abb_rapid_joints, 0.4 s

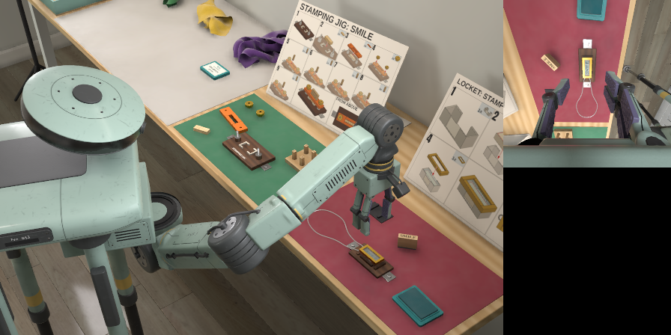R joints 63 122 -71 73 -62 115 88, 701 -161 137, 0 0 -100, -91 -41 0, 60. Torso joints 458. Base. Camera 294 -1256 1199, 10 78 -62, 98 -18 -6
MoveAbsJ [62.8,122.1,-71.0,72.6,-62.0,115.0,87.7], vmax, fine, tool0;
g_MoveTo 59.8;
Set_torso [458.4];
Set_base [0.0,0.0,0.0];

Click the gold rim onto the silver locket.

Stop;
